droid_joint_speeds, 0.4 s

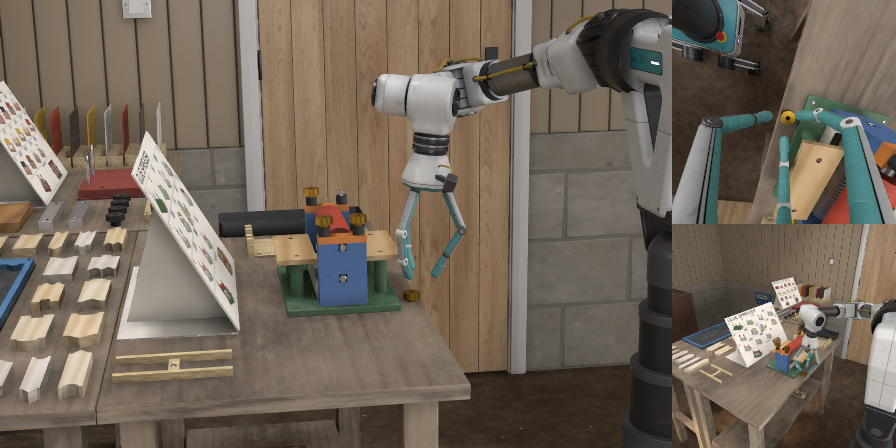R joints 63 60 -66 129 -109 96 -100, 379 -199 56, 10 -3 -100, 96 -27 10, 41, tips 0 -27 199, 23 13 200, -23 14 199. Torso joints 329. Base. Camera 755 1594 588, -13 -96 -24, -99 14 -2

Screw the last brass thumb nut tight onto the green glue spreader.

[-0.03, 0.00, -0.02, -0.01, -0.04, -0.03, -0.01, 0.76, 0.000, 0.000, 0.000, 0.000, 0.000, 0.000, 0.000, 0.000, 0.000, 0.000, 0.000, 0.000, 0.000]
